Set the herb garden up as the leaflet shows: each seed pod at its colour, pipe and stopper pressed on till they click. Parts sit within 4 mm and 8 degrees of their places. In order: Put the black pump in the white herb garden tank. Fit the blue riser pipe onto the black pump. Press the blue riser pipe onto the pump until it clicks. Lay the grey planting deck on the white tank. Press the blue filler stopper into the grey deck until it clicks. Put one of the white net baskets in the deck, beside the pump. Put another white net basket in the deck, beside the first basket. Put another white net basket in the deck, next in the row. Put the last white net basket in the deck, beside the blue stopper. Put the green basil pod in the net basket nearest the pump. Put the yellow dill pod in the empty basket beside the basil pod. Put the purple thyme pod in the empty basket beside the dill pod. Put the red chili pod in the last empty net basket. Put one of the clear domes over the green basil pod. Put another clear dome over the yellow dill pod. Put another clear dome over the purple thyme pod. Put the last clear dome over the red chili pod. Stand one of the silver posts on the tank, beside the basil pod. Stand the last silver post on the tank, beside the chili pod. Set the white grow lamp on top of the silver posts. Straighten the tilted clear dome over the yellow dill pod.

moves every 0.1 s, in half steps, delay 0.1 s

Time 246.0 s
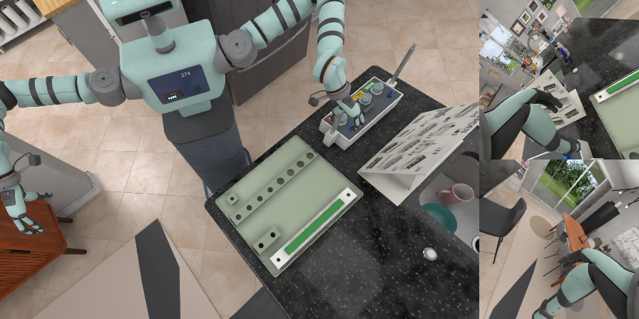C564 R339649290500600499506499400081t513490603i518589604m503590605e297619375 L559676356498600501417498556059t513497605i520425605m505425605e548618443

L466530409498512498500
L466530409498512498500
L468530407498512498500e504542405
L468532407498514498500
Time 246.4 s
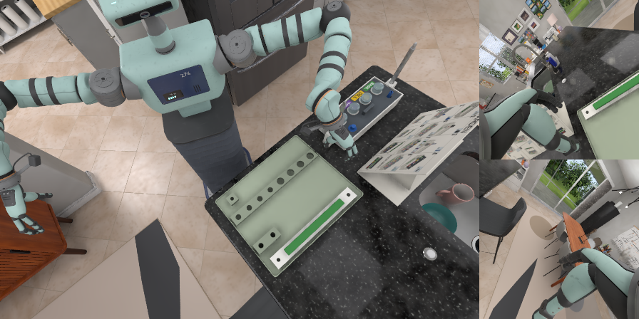C564 R339649290500600499506499400081t513490603i518589604m503590605e297619375 L552683335499600501423498563059t513497605i520425605m505425605e554630421

L468530407498514498500
L468530409498512498500
L468532409498512498500
L468532409498512498500
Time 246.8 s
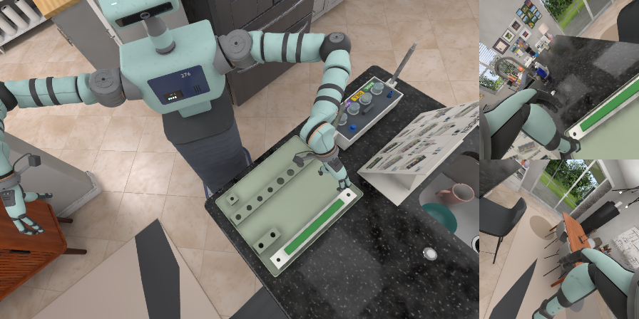C564 R339649290500600499506499400081t513490603i518589604m503590605e297619375 L545690313499600501429499571059t513497605i520425605m505425605e552639401

L468534411498512498500
L474548426496512499500
L482568445496510499500
L492586471
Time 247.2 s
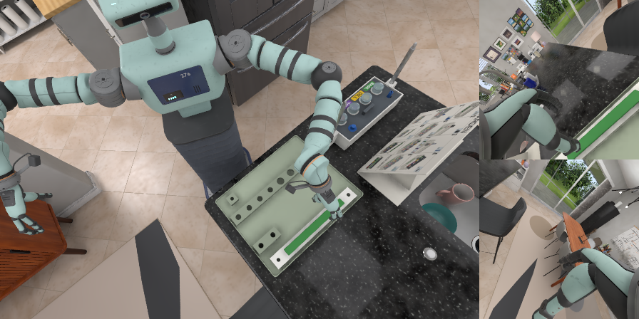C564 R339649290500600499506499400081t513490603i518589604m503590605e297619375 L538700294499600501436499577059t513497605i520425605m505425605e544649384

L500598492
L505600503
L503592505
L503572503
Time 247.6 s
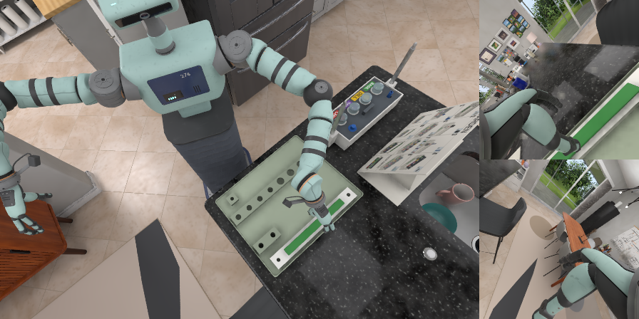C564 R339649290500600499506499400081t513490603i518589604m503590605e297619375 L536721289500600500438500578059t513497605i520425605m505425605e539660379

L501548504
L501522504
L500504502
hold
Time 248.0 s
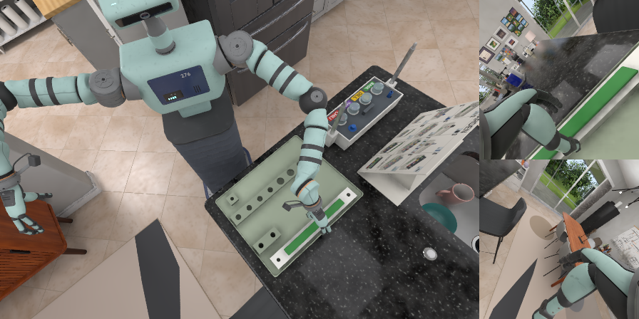C564 R339649290500600499506499400081t513490603i518589604m503590605e297619375 L537733289500600500438500578059t513497605i520425605m505425605e537667378

hold
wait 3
L503496503
hold
hold
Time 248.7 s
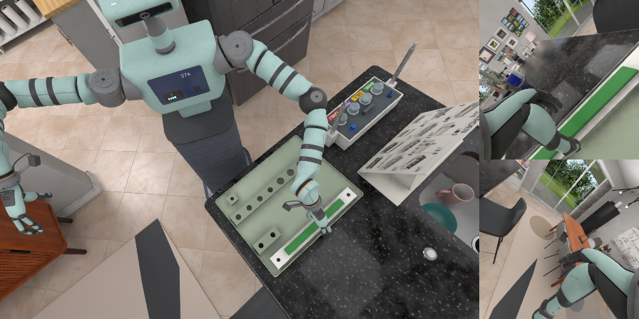C564 R339649290500600499506499400081t513490603i518589604m503590605e297619375 L537733290500600500438500578059t513497605i520425605m505425605e537667378

hold
L498514502e492502493
L498530502
L500532502
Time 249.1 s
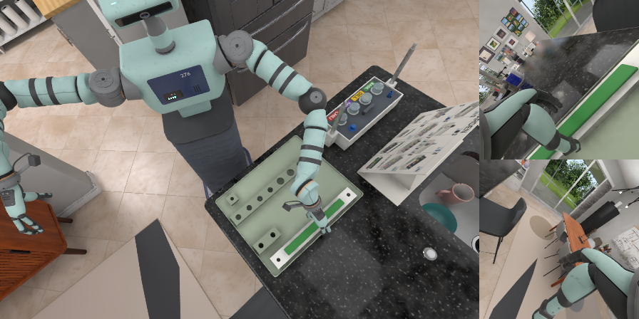C564 R339648290500600499506499400081t513490603i518589604m503590605e297619375 L537735290500600500438500578059t513497605i520425605m505425605e537667378

L498530502502500500500
L499520504
L497510507
L496504509
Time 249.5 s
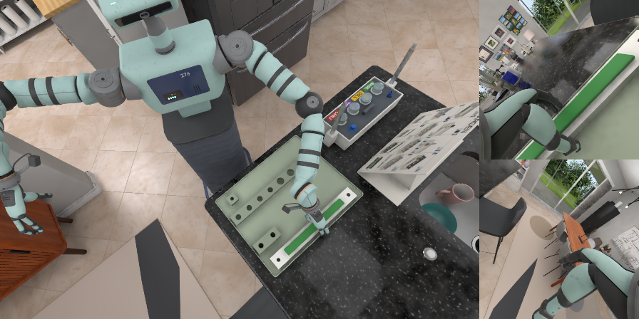C564 R339649290500600500506499400081t513490603i518589604m503590605e297619375 L536741290500600501438500578059t513497605i520425605m505425605e534670377

L496502509
L497504507
L499506506
L499504504
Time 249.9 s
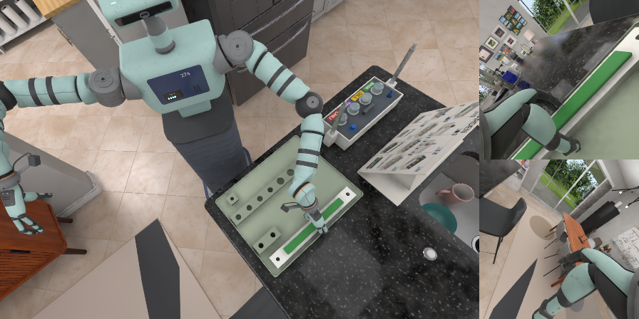C564 R339649290500600499506499400081t513490603i518589604m503590605e297619375 L536743291500600500438500578060t513497605i520425605m505424605e534671378

Li500500501
hold
hold
L501498504498502500500t500498500i500502500m500503500
Lt500496500m500505500
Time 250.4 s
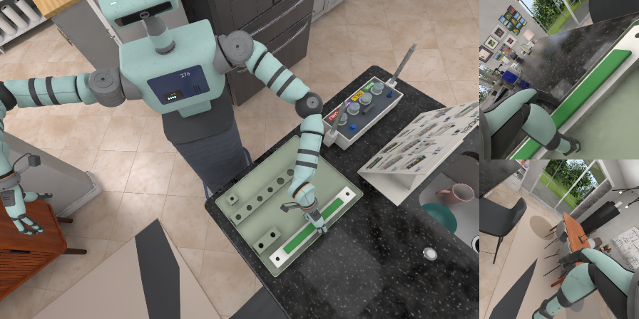C564 R339649290500600499506499400081t513490603i518589604m503590605e297619375 L535743291500600501438500578060t513497605i520424606m505424605e534671378

Li500503500m501500500
Lt500496500i500503500
L500496502500498500500t500497500i500503500m500498500
Lt500496500i500503500
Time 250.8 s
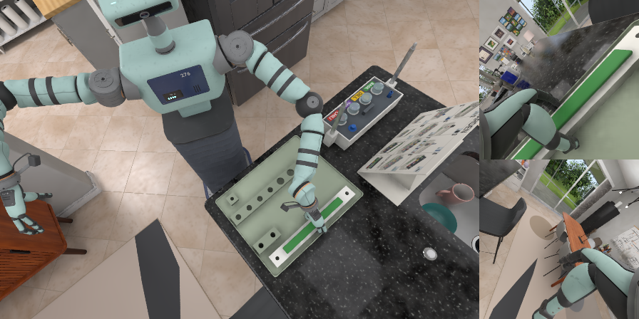C564 R339649290500600499506499400081t513490603i518589604m503590605e297619375 L536744291500600500438500579054t513493605i520427606m506426606e535672378

Li500498500
Lt500496500
Lt500496500
hold
Lt500497500i500498500
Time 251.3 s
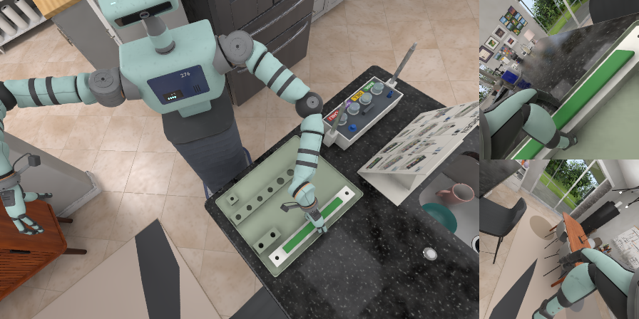C564 R339649290500600499506499400081t513490603i518589604m503590605e297619375 L536743291500600500438500578050t513488605i520426606m505425606e534672378

Lt500501500i500499500m500501500
Lt500494499i500502500m500504499
Lt501486497i500507500m500508499
Lt501477494i499512499m500511498
Lm500511498
Lt501478494i499513499m500514498
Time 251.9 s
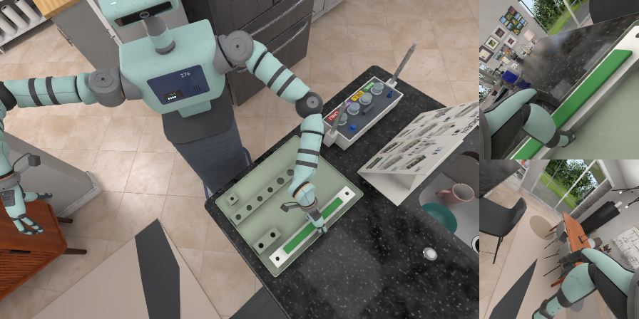C564 R339649290500600499506499400081t513490603i518589604m503590605e297619375 L536744291500600500438500578043t513483604i520428605m505428605e534672378

L500494502
L500482502
L500466502t502477494
L500448502
L500430502
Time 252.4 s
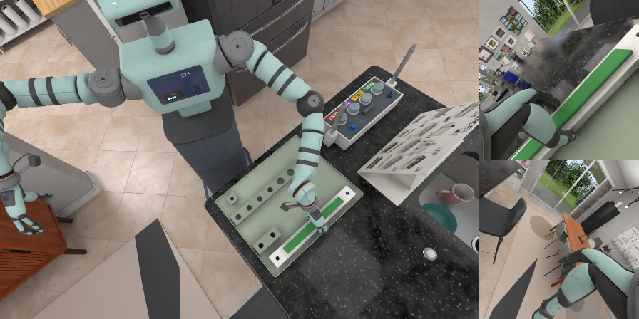C564 R339649290500600500506500400081t513490603i518589604m503590605e297619375 L536740291500600500438500578042t513484604i520428605m505428605e536670379

L499416504
L499408504e520450506
L500402502e517446502
L503402503
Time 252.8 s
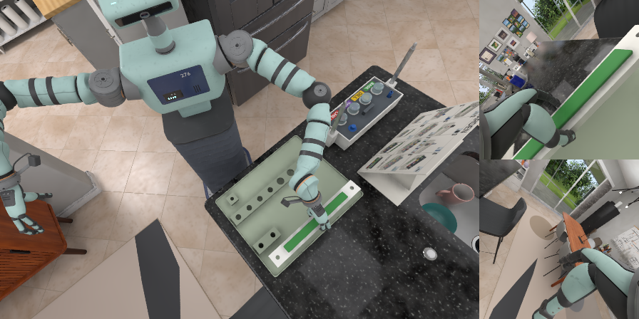C564 R339649290500600499506499400081t513490603i518589604m503590605e297619375 L536724291500600500438500578042t513484604i520429605m505429605e540661380

L510408518
L521416539
L534434562
L544452581
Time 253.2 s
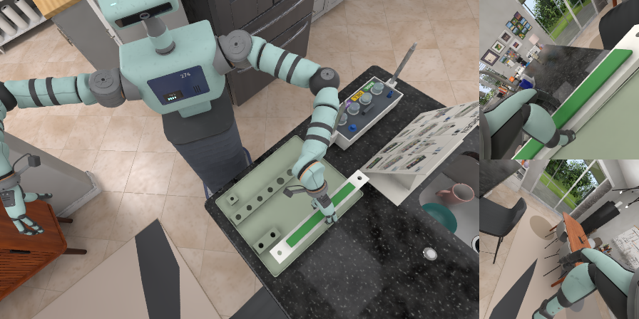C564 R339649290500600500506500400081t513490603i518589604m503590605e297619375 L538704295500600500438501578042t513484604i520429605m505429605e545651386

L550462589
L550462589
L548464588
L548462588500500500500
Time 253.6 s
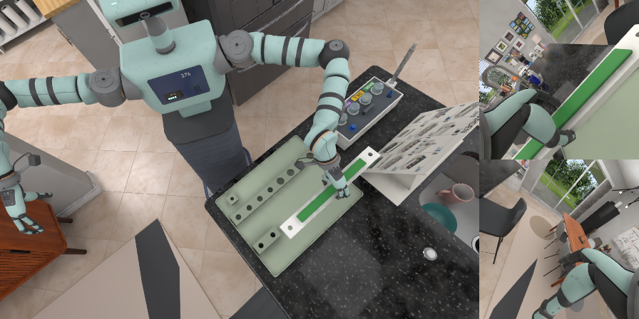C564 R339648290500600499506499400081t513490603i518589604m503590605e297619375 L548695314500600499438501578042t513484604i520429605m505429605e553642404

L548462588
L548462588
L548462588
L548462588
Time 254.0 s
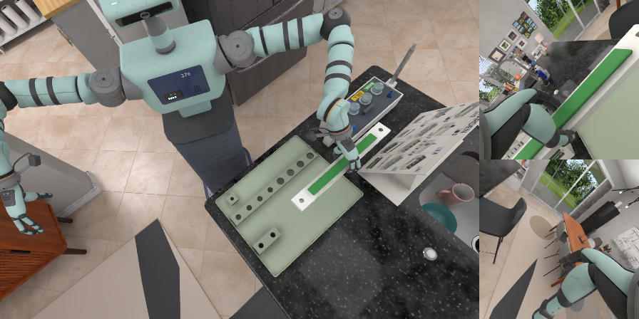C564 R339649290500600500506500400081t513490603i518589604m503590605e297619375 L558688333501600499438501578042t513484604i520429605m505429605e554631425

L548462590
L548462590
L548462588
L550462587
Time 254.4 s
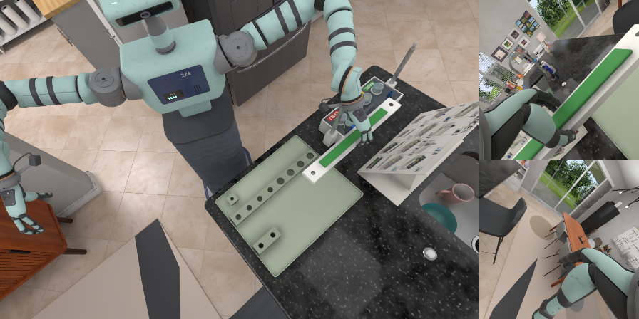C564 R339648290500600499506499400081t513490603i518589604m503590605e297619375 L569680352500600499438501578042t513484604i520429605m505429605e548618443

L548462588e460468560
L548462588e461480557
L548464588
L548466588
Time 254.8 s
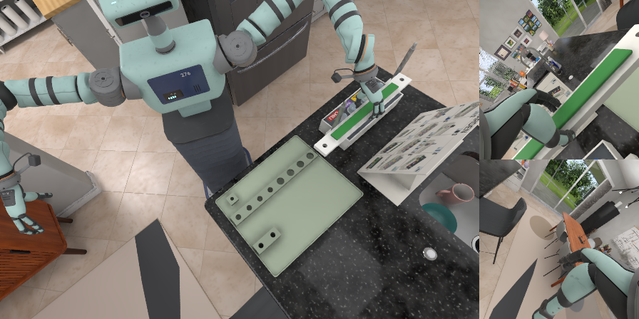C564 R339649290500600499506499400081t513490603i518589604m503590605e297619375 L579673372500600499438501578042t513484604i520429605m505429605e538610457

L548468588
L548472588
L547480586
L544486582
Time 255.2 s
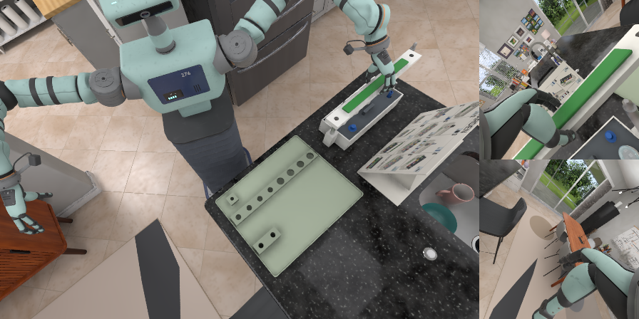C564 R339649290500600499506499400081t513490603i518589604m503590605e297619375 L590667391500600499438501578042t513484604i520429605m505429605e531610467

L538492572
L531496559
L524498544
L517498529
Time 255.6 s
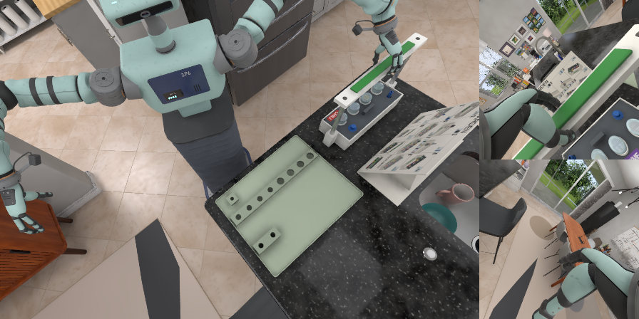C564 R339648291500600499506499400081t513490603i518589604m503590605e297619375 L599666408500600499438501578042t513484604i520429605m505429605e529613472

L507496515
L501496504
hold
hold
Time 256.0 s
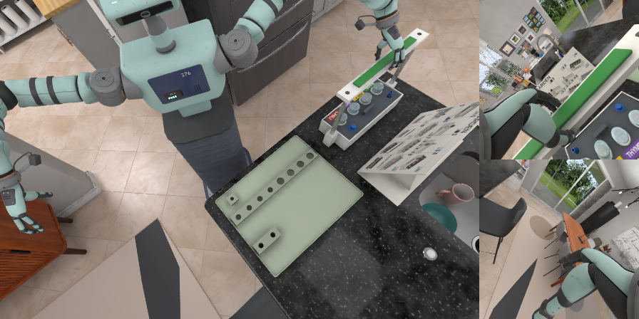C564 R339648290500600499506499400081t513490603i518589604m503590605e297619375 L601666412500600499438501578042t513484604i520429605m505429605e529615473

hold
hold
L496494499
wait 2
L498496498
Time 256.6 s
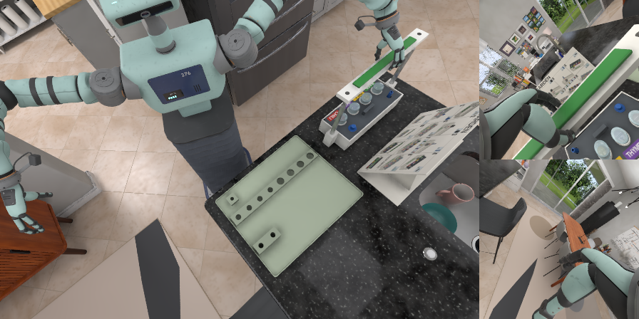C564 R339648290500600499506499400081t513490603i518589604m503590605e297619375 L601666412500600499438501578042t513484604i520429605m505429605e528615473

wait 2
L498498500
L500500500
L502502498502502500500
L501504496
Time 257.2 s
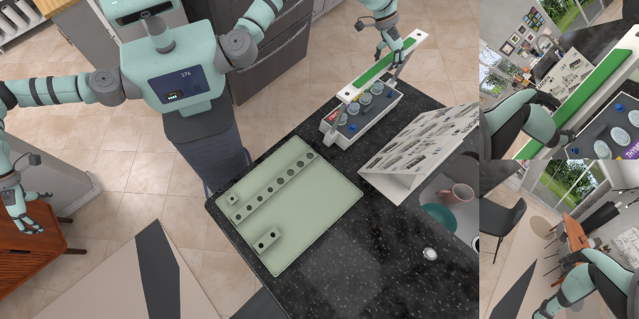C564 R339648290500600499506499400081t513490603i518589604m503590605e297619375 L601667412500600499438501578042t513484604i520429605m505429605e529615472

L501506496
L502504498502500500500
L500500500
L500498500
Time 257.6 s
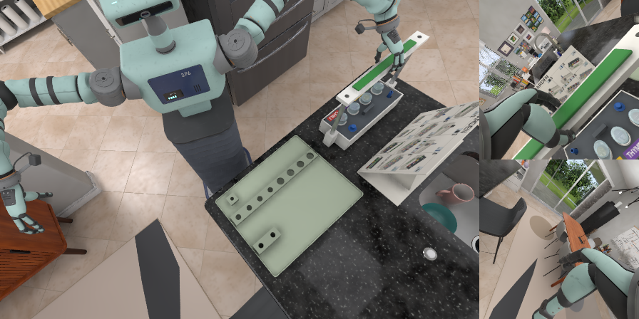C564 R339648290500600499506499400081t513490603i518589604m503590605e297619375 L602669411500600501438499579042t513484604i520429605m505429605e530615471

hold
hold
L498498500500500498500
L498500500
